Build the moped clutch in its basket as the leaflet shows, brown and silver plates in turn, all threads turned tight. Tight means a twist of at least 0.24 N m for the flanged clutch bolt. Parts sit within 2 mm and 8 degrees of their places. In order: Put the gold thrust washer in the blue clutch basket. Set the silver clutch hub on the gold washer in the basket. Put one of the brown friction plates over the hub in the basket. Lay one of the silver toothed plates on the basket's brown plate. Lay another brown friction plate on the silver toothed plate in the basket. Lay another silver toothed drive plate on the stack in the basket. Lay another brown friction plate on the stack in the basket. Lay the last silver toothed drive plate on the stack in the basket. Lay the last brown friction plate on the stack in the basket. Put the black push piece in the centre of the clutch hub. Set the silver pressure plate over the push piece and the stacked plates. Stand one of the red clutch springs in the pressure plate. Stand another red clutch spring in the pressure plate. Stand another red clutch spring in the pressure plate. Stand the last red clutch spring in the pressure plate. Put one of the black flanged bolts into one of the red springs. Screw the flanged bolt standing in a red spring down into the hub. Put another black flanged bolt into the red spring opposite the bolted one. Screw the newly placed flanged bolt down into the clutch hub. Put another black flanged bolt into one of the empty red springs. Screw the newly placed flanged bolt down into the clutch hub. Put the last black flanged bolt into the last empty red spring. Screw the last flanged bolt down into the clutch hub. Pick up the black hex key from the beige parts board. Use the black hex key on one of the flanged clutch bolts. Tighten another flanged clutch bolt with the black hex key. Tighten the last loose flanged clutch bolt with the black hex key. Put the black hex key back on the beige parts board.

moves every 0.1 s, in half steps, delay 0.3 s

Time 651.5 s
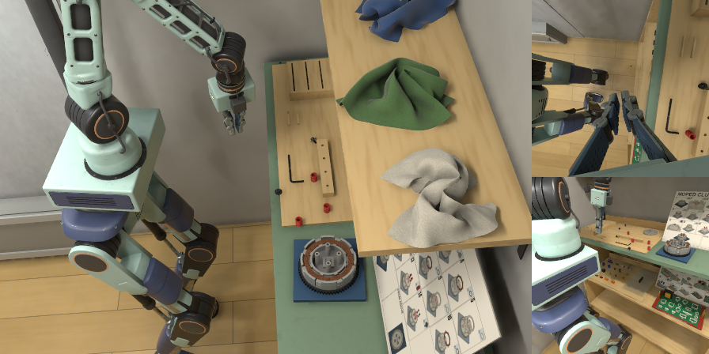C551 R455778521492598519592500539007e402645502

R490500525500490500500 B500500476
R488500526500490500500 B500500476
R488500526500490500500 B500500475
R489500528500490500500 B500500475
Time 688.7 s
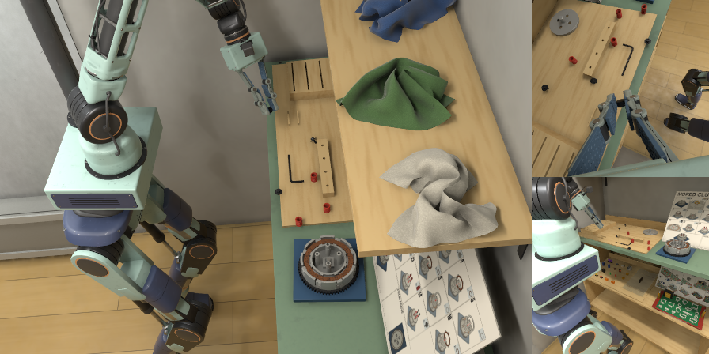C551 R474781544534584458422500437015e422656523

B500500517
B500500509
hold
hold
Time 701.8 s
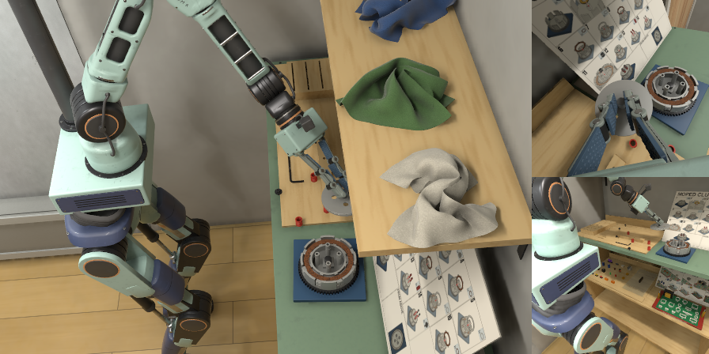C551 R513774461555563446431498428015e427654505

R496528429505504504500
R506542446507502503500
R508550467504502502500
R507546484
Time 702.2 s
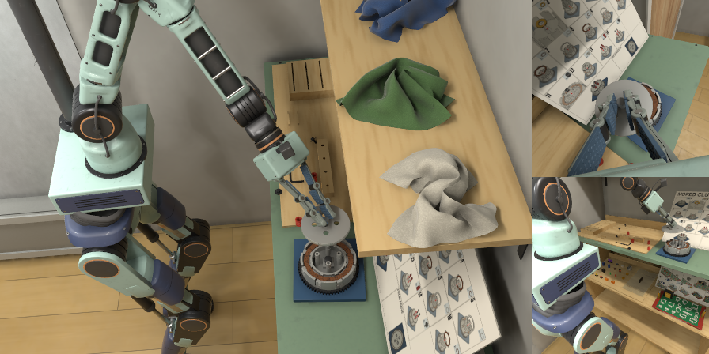C551 R505773441551567447429499430015e426653496

R502528496
R500508500502500499500
R498498501
hold
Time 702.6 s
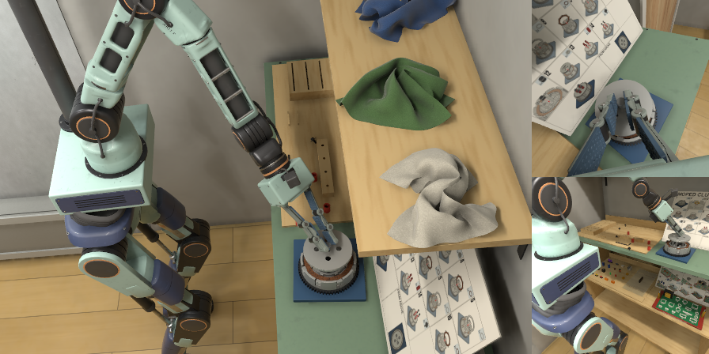C551 R506783435550569448428499431015e435658492

hold
hold
R500504500499500503500
R500508500500500504500
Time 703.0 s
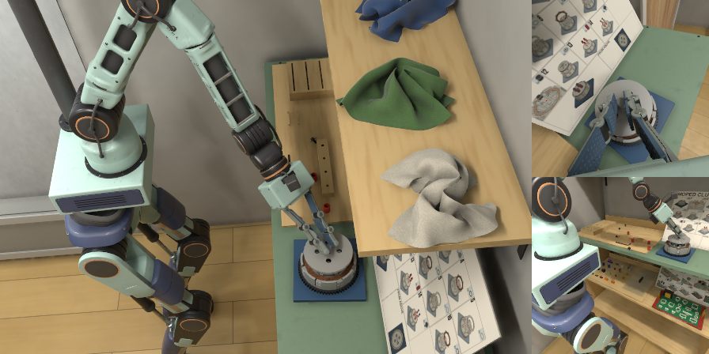C551 R506783435550570448428500431015e434658491

R502510499499496503500
R500506500500494500500
R499502498500494500500
hold
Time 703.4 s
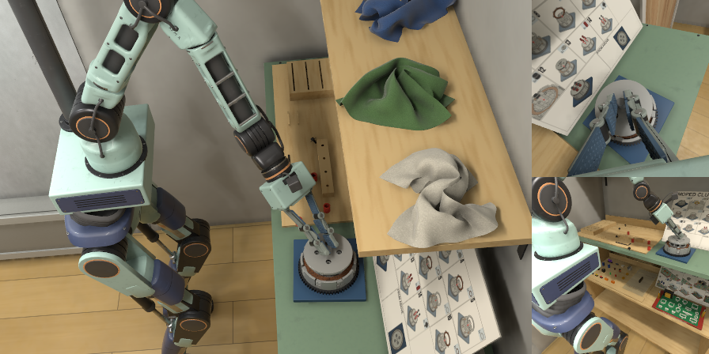C551 R507785435549571449429499430015e436658491

R500502500500502500500
R501502502500508500500
R500502500500514500500
R500502500500514500500
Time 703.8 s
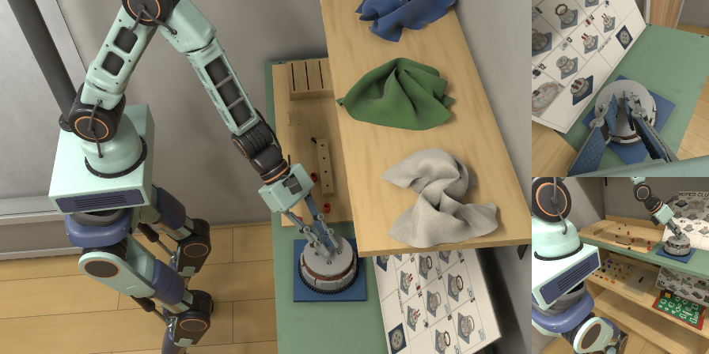C551 R506785435550570449430499429015e435658490

R500500500500506500500
R500498500500498500500
R500498500502494499500
R500498500500492500500
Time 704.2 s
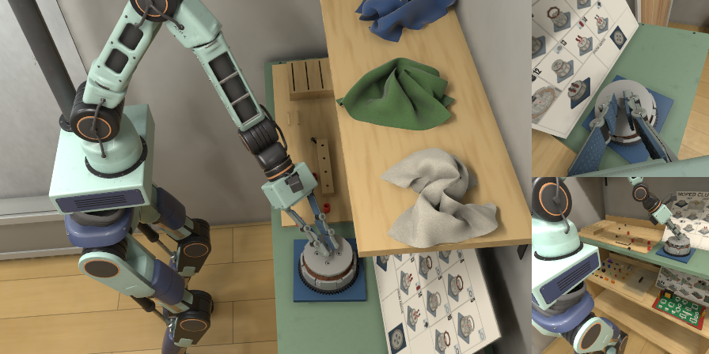C551 R506786435546570446425498434015e437659494

R500500500
R500502500
hold
hold
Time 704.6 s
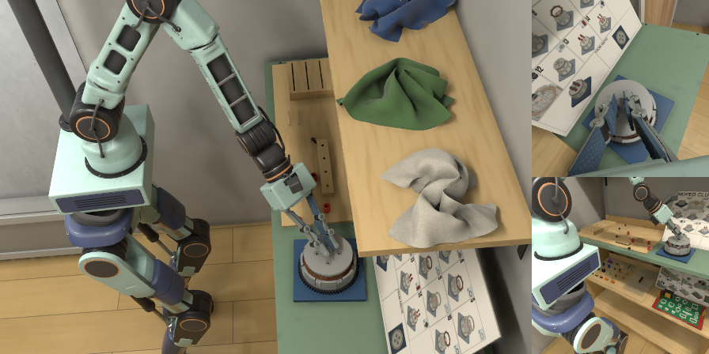C551 R506785435548571448428499431015e436659492

R500500500
hold
R500502500
R500514500
R500528500500500500510
R500522500500500500507
hold
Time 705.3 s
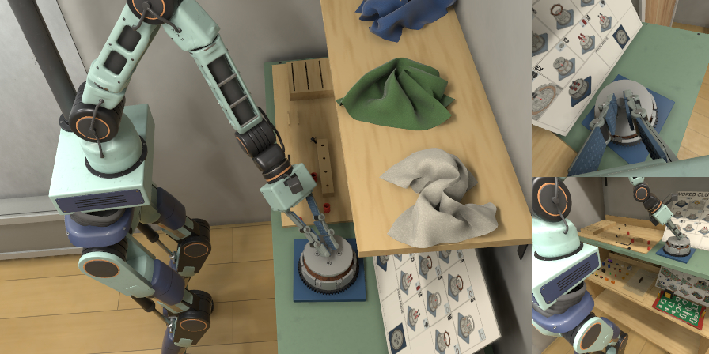C551 R506786435548571448428498431015e437660491

hold
hold
hold
R498478501
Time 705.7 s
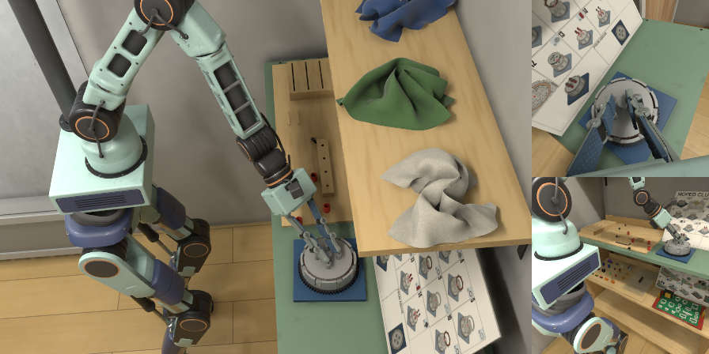C551 R506790435548570448428499431022e439661490

R496458505501502502500
R487454520502504503500
R475464539501508506506
R462480564504512510500e463484573
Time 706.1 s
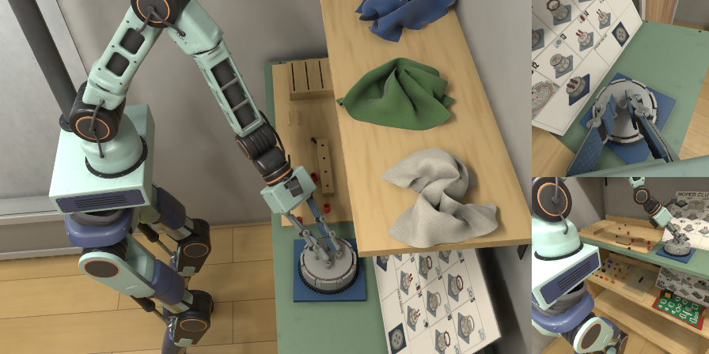C551 R506785435548571448427499431022e436658492

R453496584505514511500
R447512597511514514500
R444526599520516516500
R450538586527516516500
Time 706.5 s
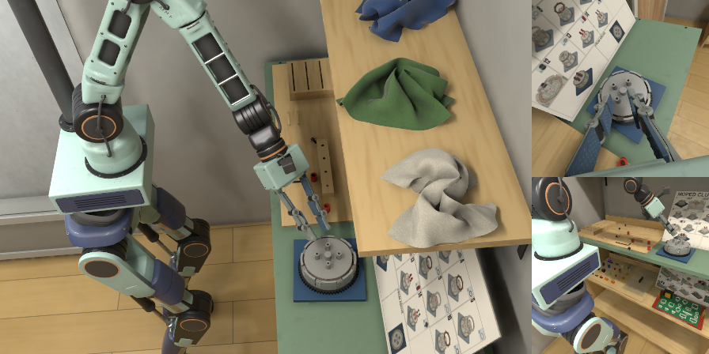C551 R499780448540575447423497437028e427654505

R461544569530514517500
R481544541525510513500
R493540516516506507500
R499526503508502505500
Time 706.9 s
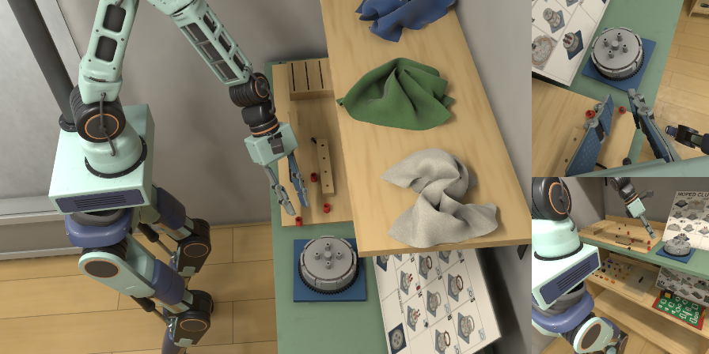C551 R490787467526587458417499445028e424652505

hold
R500502500
hold
R499504498
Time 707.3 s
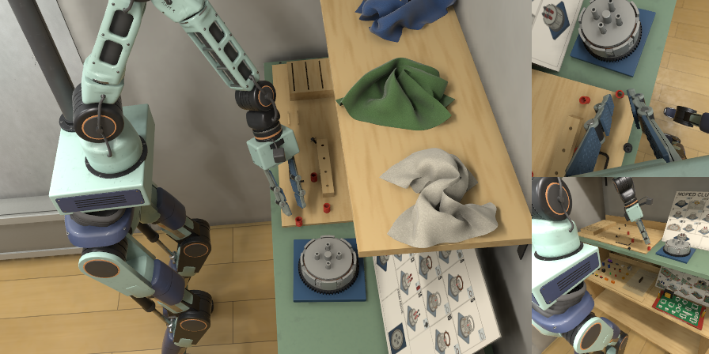C551 R489793469522591464415500447028e428654503

R506518491
R514534484
R515542483
R513536487
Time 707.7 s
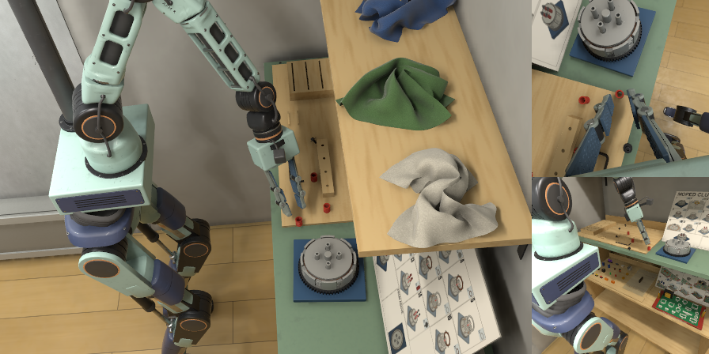C551 R489794469522591464415500447028e430655503

R506520491
hold
R500500500
hold
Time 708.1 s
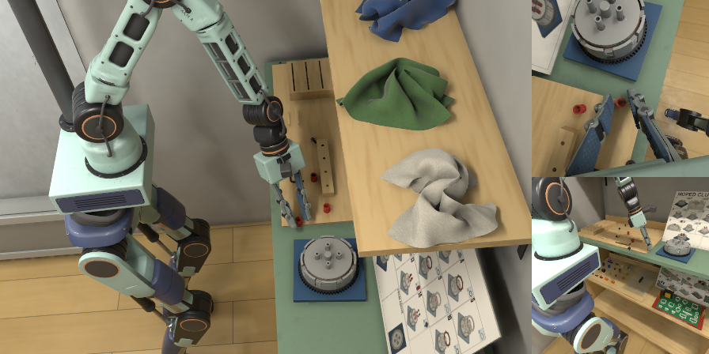C551 R492802466522591464415499447028e438661505

hold
hold
R500500500500500500481
hold
hold
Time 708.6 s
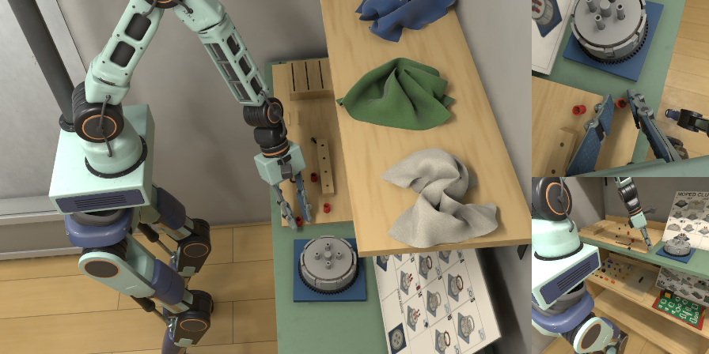C551 R492802466522591464415500447028e438661506

hold
hold
hold
hold
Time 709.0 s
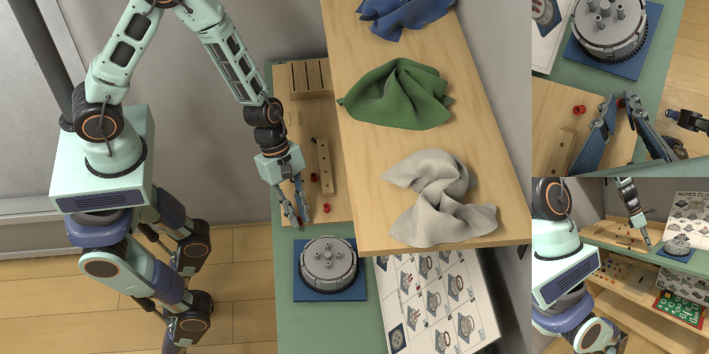C551 R492802466522591464415500447016e438661506

hold
R504474495500498500500
R512448485500496500500
R529432460500492504500
R549430436500490507500
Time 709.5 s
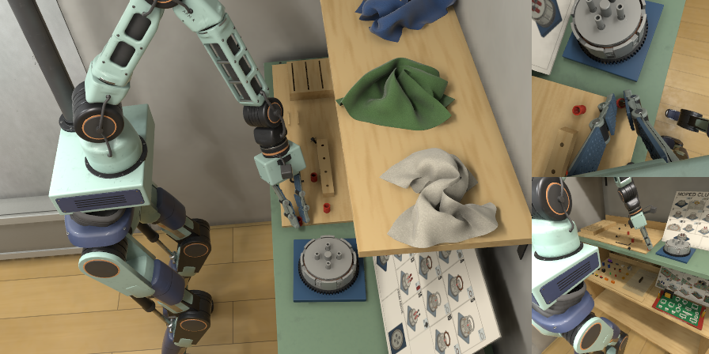C551 R492801466522591464415499447015e436659504

R563436416500486507500
R570446404501484502500
R565466407501484494500
R552486420502486492500
